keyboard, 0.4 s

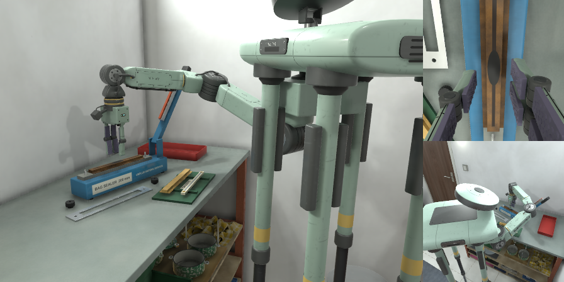R -316 311 1133, 0 100 0, -81 0 59, 36. Base. Camera 436, 0 24 97, 100 -1 0

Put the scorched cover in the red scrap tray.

> f29 w1
